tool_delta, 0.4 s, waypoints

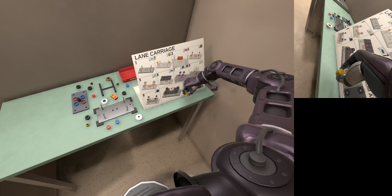R 222 558 476, 1 100 0, -98 1 21, 4, tips 12 27 104, 13 51 105, 5 36 59, -8 33 52, -18 33 47. Base. Camera 626, 0 78 62, 100 0 0

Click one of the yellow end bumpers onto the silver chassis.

R552547460500500487496t501510497i502490497m500500496r500500497l501501497
